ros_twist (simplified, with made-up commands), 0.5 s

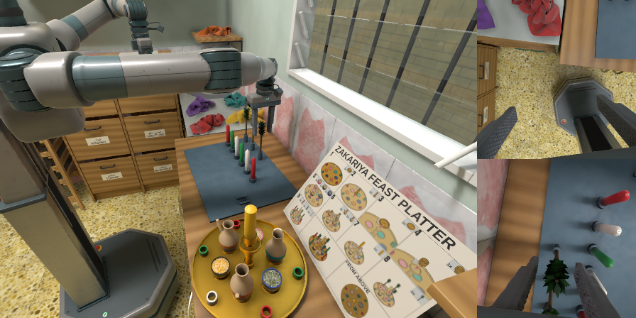R 748 -222 155, 0 0 -100, -99 16 0, 58. L 415 197 325, 0 0 -100, 0 -100 0, 128. Base. Camera 204 -938 633, 42 70 -57, 86 -51 0

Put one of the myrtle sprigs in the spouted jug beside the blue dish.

right_twist: {linear: {x: 0.000, y: 0.000, z: 0.000}, angular: {x: 0.00, y: 0.00, z: 0.00}}
right_gripper: {position: 0.027}
left_twist: {linear: {x: 0.000, y: 0.000, z: 0.000}, angular: {x: 0.00, y: 0.00, z: 0.00}}
left_gripper: {position: 0.128}
cmd_vel: {linear: {x: 0.000, y: 0.000}, angular: {z: 0.000}}
